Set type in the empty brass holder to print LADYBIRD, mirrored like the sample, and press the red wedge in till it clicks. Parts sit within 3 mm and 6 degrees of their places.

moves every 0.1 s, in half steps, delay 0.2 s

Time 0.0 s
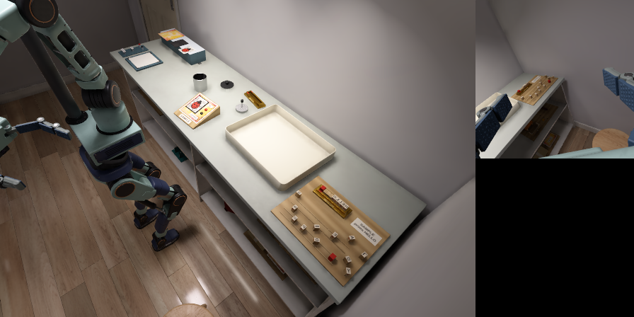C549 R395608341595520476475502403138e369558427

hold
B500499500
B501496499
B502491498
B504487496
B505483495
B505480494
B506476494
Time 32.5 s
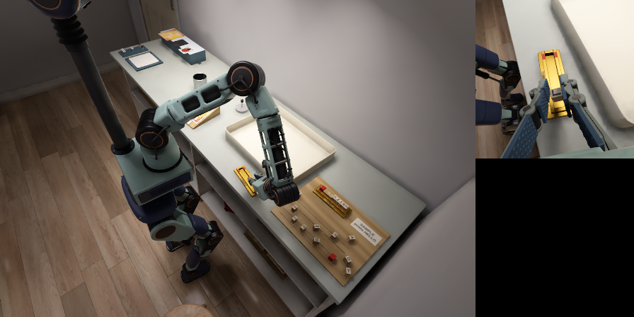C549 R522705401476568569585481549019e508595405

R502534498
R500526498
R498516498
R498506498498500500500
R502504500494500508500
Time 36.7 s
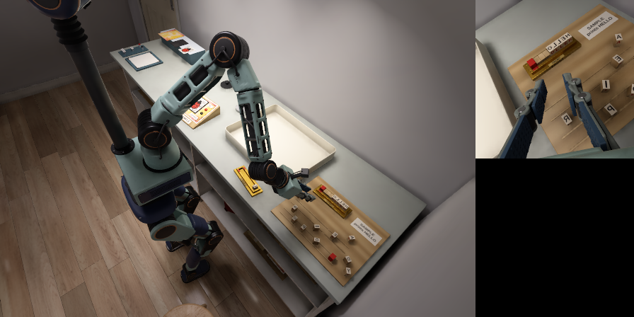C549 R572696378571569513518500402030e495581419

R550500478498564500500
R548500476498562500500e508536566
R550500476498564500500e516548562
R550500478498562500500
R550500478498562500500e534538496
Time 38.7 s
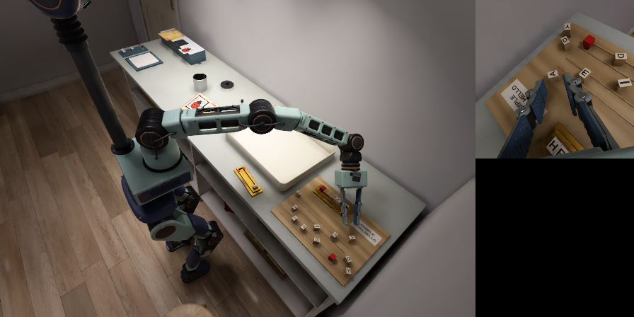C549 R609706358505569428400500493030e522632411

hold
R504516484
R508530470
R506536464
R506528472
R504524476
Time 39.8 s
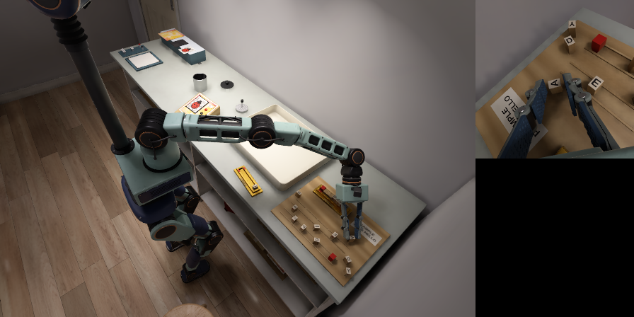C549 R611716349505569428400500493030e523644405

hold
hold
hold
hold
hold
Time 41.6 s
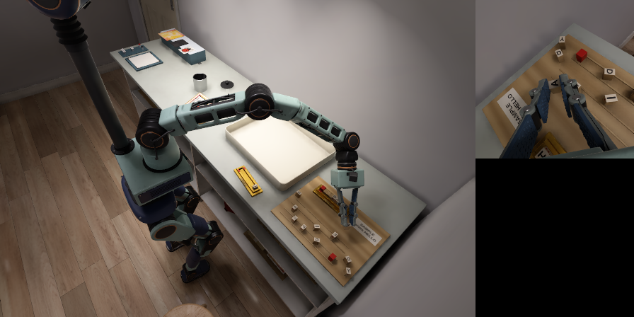C549 R599700358508569428401499488019e516611414

R412502558498490508500
R414502560498488508500
R414500558498488508500
R414500556500490508500
R414502558500490508500
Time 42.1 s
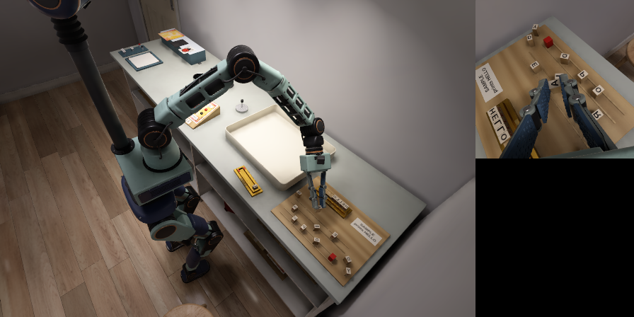C549 R578699373513569429403494477019e505594425

R414502560498490506500
R416500558496488506500
R416500558498488508500
R416500558498490508500
R416500558498490506500
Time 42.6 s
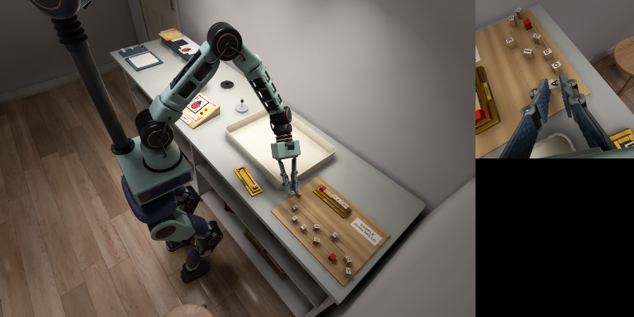C549 R554700389518569430407489466019e491582434

R416502560498488506500
R416504560498488506500
R420510556496490506500
R426518550496492506500
R444522540498494504500
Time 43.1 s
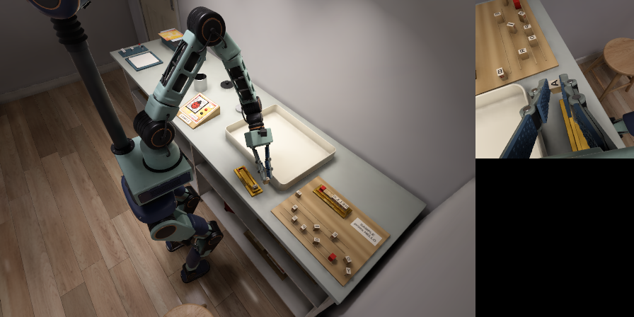C549 R531700405523568431412484455019e478575441

R462522526500496504500
R480516514
hold
hold
hold
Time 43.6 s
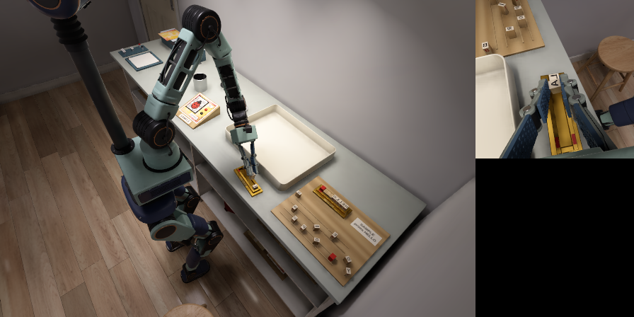C549 R520705413524568431415481451019e474575447

R506514488
R512528478
R512534482
R506530490
R504518498
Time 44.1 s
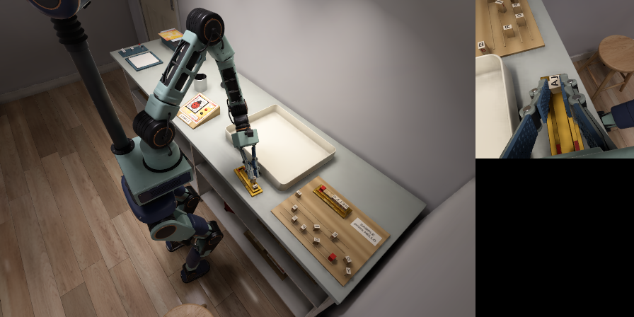C549 R521709410524568431415481452019e477578448

R502508502502500498500
R498504498506500490500
R496506494510500482500
R494508494512500478500
R494510494510500480500
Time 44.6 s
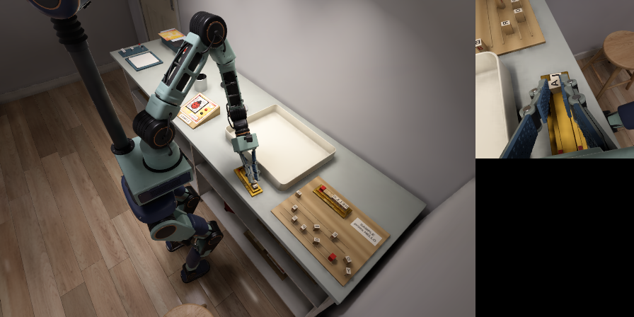C549 R522713409528569433414487451019e478581451

R496510496506502488500
R498508498
R500506498500500500500
hold
hold
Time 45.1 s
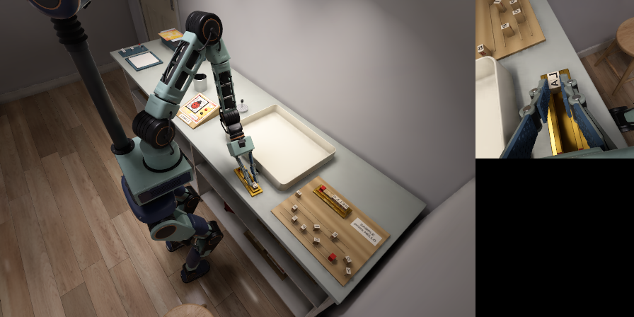C549 R521715408536569437413501451019e475582456

R500502500500500502511
R500500500
R500500500500500500500
hold
hold
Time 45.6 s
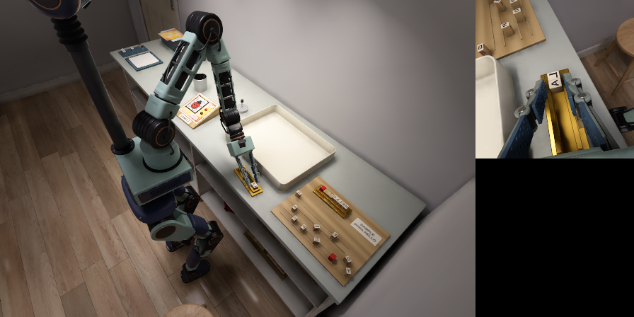C549 R521715408536569437413500451030e475581455

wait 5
R500500498
hold
hold
hold
R500480500
R506458496500502500500
R526450476500508500500
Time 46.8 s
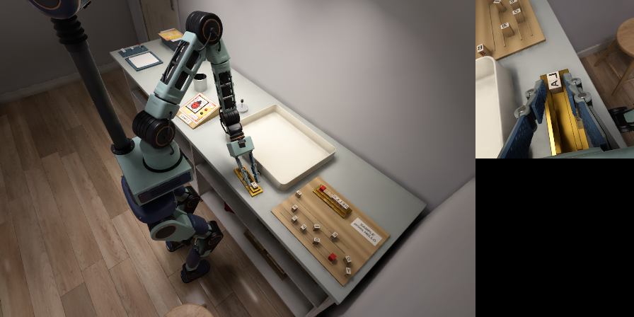C549 R521715407536569437413500451030e475582456

R550456456500514500500
R568472442500520500500
R574486434500526500500
R576496432502530500500
R576500434502530500500
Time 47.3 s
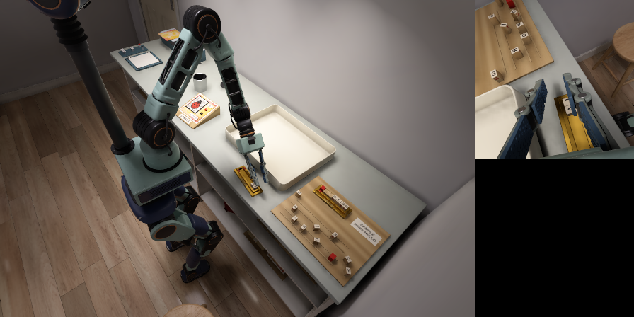C549 R530704399529570434409500459030e476575444

R576500434500530500500
R578500434500530498500
R576502432502530498500
R576500434502530498500
R576500434502530498500
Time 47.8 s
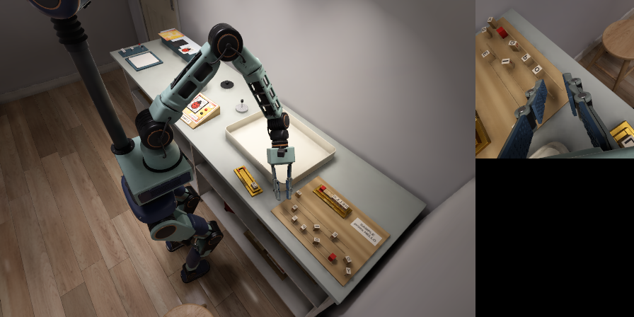C549 R551704381508571430401500488030e494584433

R576502434500530498500
R574506436500526498500
R568510444500522498500e550576438
R552508458500516498500e536564446
R536508470500510498500
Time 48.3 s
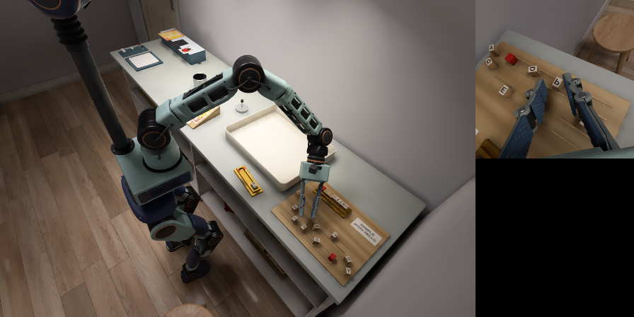C549 R572705362487572431402499517030e511602419

R518504486500504498500
hold
hold
hold
hold
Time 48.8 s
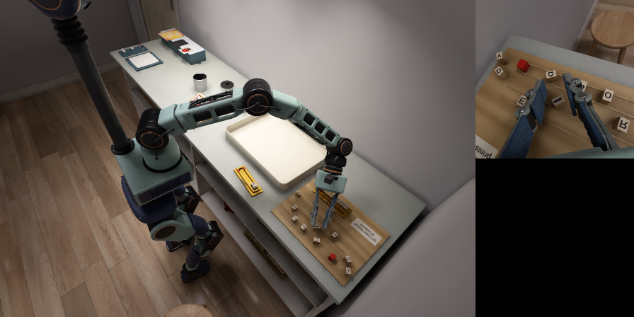C549 R579706355481572433404499527030e517613410

hold
R502516484
R502532470500502500500e510524468
R498536466
R496528470500502498500
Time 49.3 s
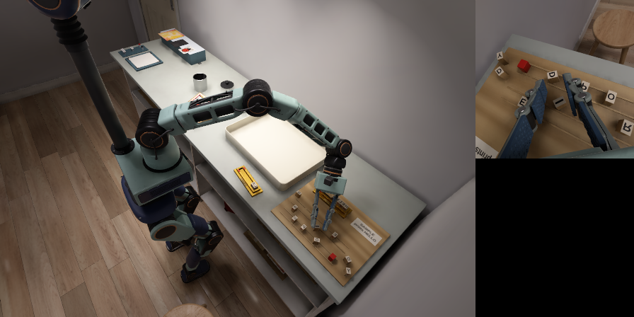C549 R580709353481572433404500526030e517613410

R496522478
R496520482500500500500
R496512490
R498504496
hold
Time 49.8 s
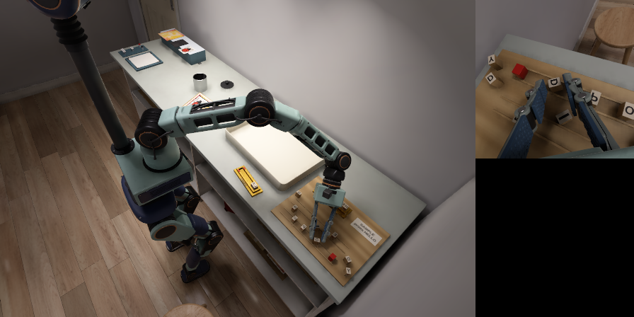C549 R579716346481572433404500528030e519619404

R500500500500500500482
hold
hold
hold
hold
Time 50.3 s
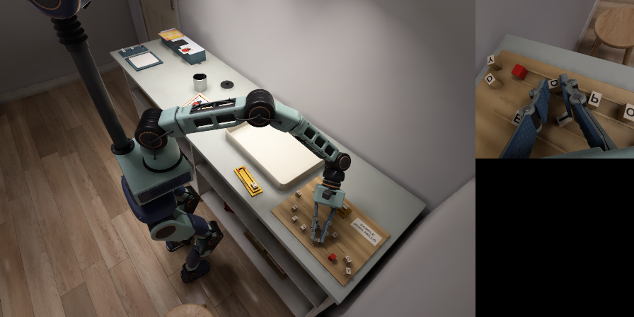C549 R579716346481572433404500528020e519618404

R500500500500500500492
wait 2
R500478502
R496454504
R482434520500496500500
R466434540500492502500
R448452560500484506500
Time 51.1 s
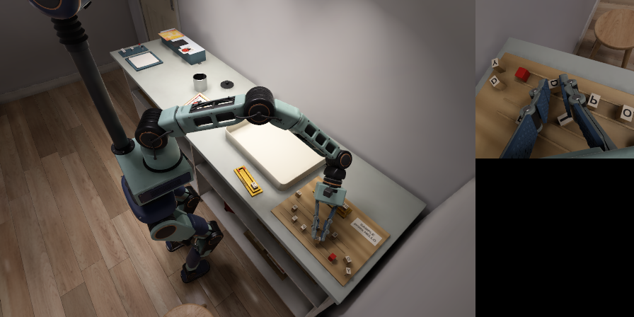C549 R578711347481572433404500528019e518615404

R436474570500478508500
R432490574500476508500
R432496578502474508500
R432500576502472508500
R430500576500472508500
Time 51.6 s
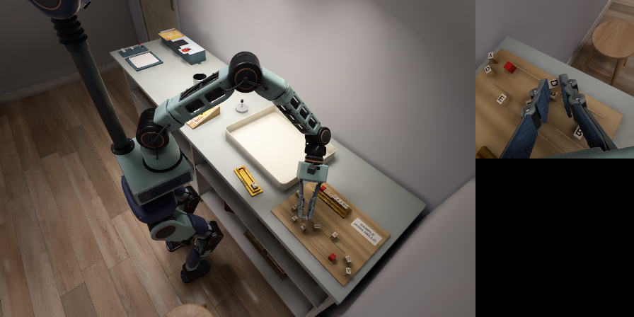C549 R564700363490571431401497511019e505592414

R430500578500474508500
R432500578500474508500
R432500576500472508500
R432500574498474508500
R432500576498474508500
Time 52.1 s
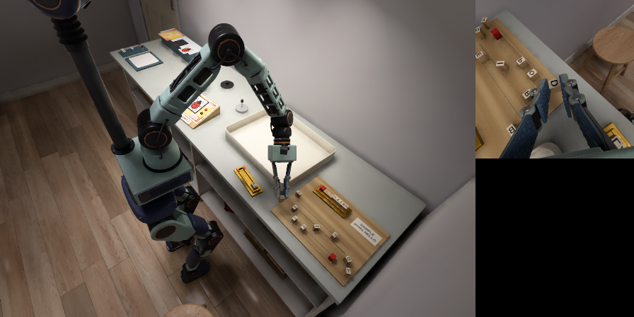C549 R545700384505571430402490483019e491579425

R434504576498474508500
R436512572498476508500
R444520564498478508500
R458522548500484506500
R472522530500492502500
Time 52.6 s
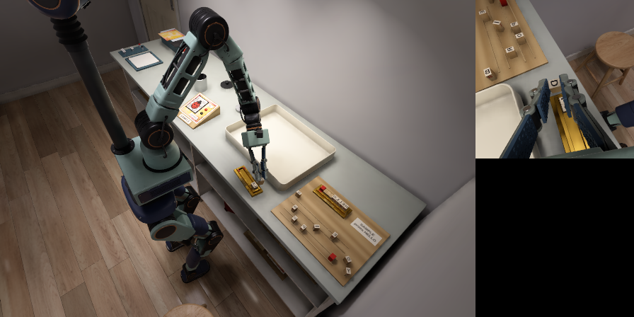C549 R527701405518571432410484459019e480573434

R486514514500496502500
hold
hold
hold
R502516500
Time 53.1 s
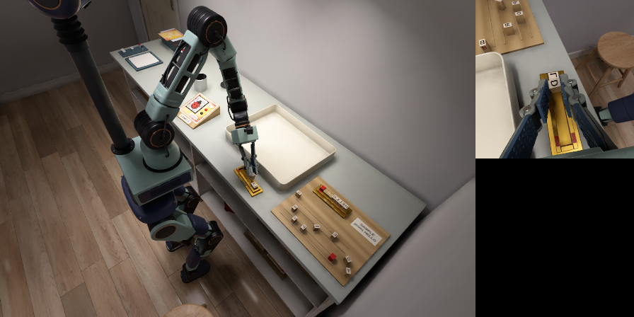C549 R520705412522571433415481451019e479574440

R502532498
R502532498
R500526500
R500516500
R504506500502500498500
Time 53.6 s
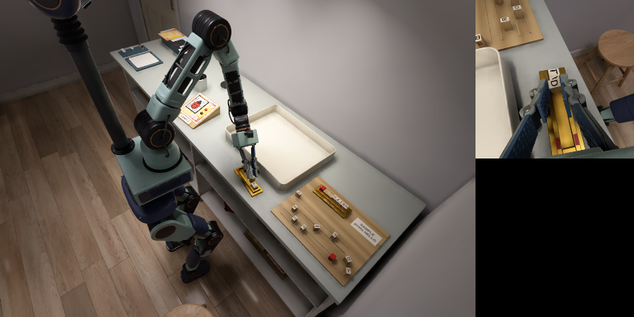C549 R520710412522570433415481452019e482578442

R500504498506500490500
R498506496510500482500
R496510494512500478500
R496510494512500480500
R496510496506502488500
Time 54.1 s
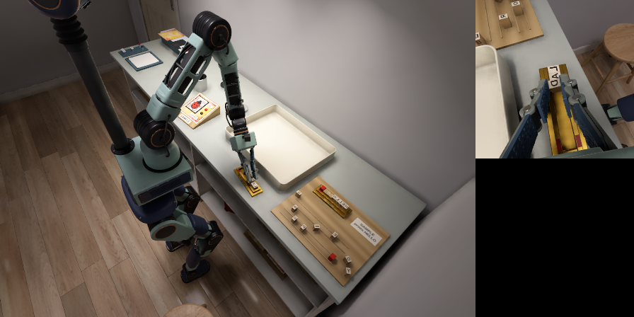C549 R520713411527572436414489451019e481579444

R500508498
R500506500
hold
hold
R502504500502498500511
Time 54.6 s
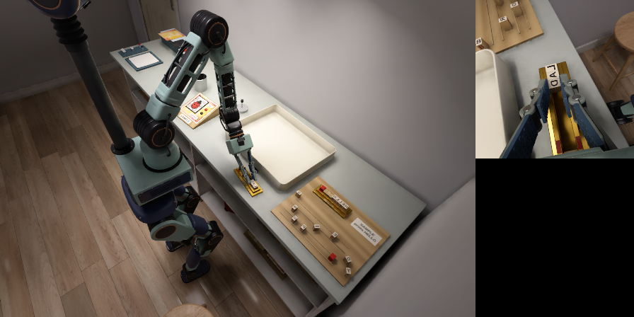C549 R519715411534572439413500452019e480579447

R502502500
hold
hold
hold
hold
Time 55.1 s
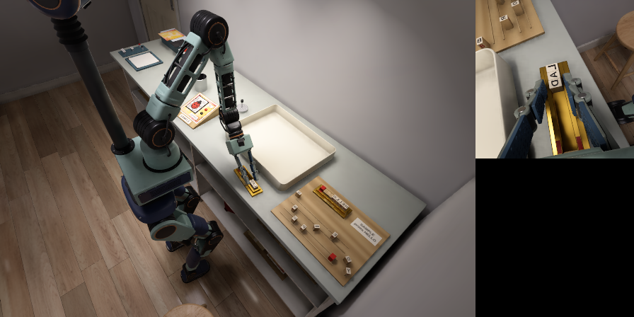C549 R519715411535572440413501451030e480579447

hold
R500478498
R504456492500500500496
R520450470500496500500
R540456444498490500500
R554472426498484500500
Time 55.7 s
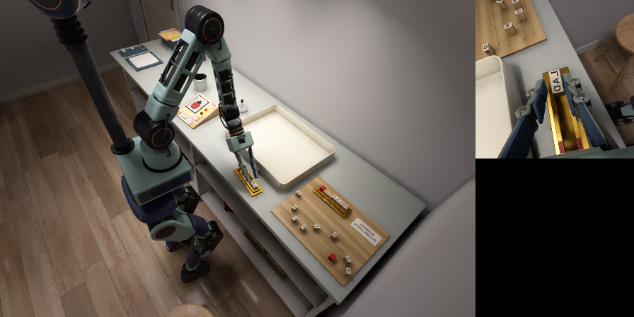C549 R520709409535572440413501450026e477575443

R560488420500480500500
R562498418500478500500e524500454
R562500416498476498500e530504450
R560500418498476498500e532504436
R556500422500476498500e532502410
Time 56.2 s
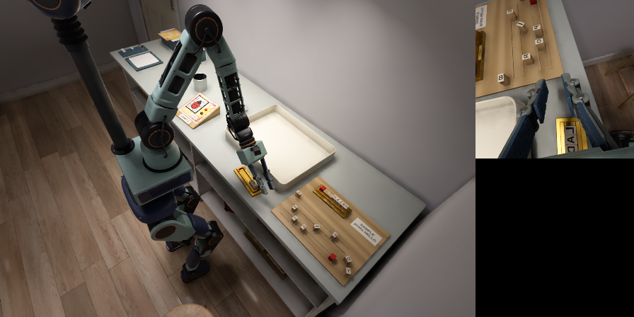C549 R536704388544572446423500436026e477570430

R556502420500476498500e526502390
R558502418500474498500e518506380
R560500418500474498500e508508376
R560500418502474498500e498512376
R562502416502474498500e490520374
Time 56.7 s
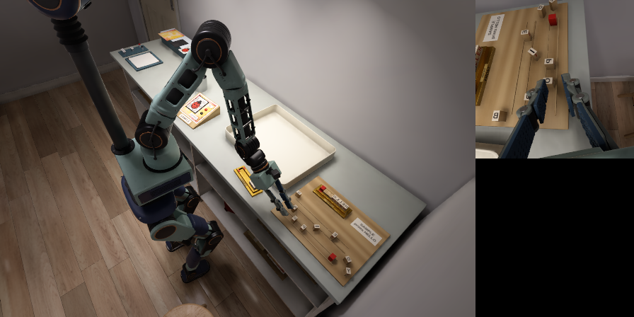C549 R551704366556571457439500421026e485571405

R562502418500476498500e482526374
R562500418500476498500e472534372
R564498416500474498500e466542372
R564500416502474498500e462550376
R564500418502476496500e462560386
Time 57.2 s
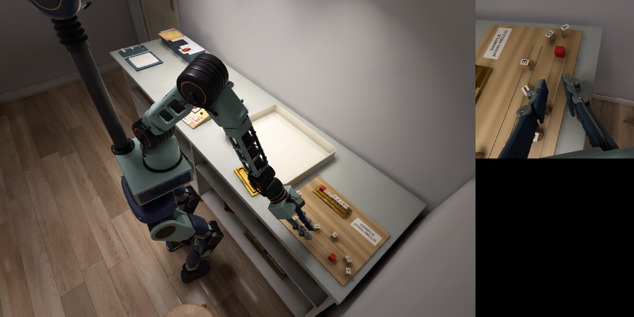C549 R568704343564571470459499409026e481577373

R560504422500478496500
R556508426500478496500
R544512442500484498500
R528512460500490498500
R516506484
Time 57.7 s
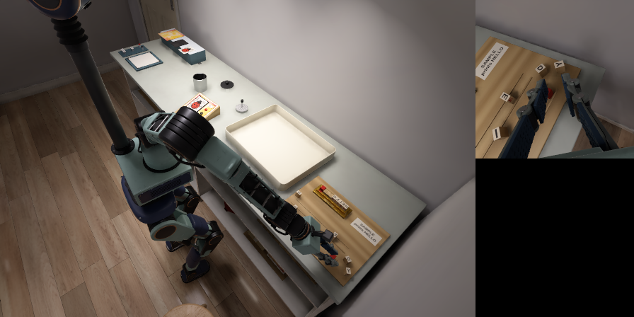C549 R583705321569570484479500402026e474592346

hold
R502500502
hold
hold
R500500500
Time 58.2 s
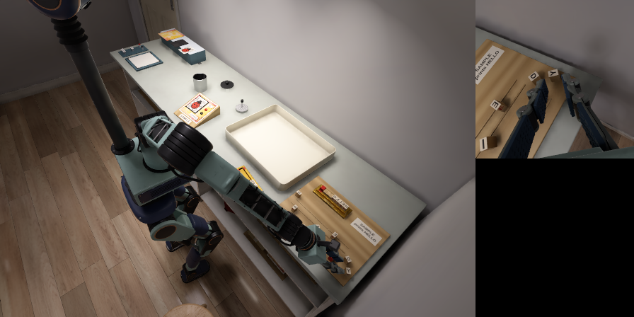C549 R586707317570570487482500402026e473598341

R508508500
R524522498
R534532496
R534530496
R526526496
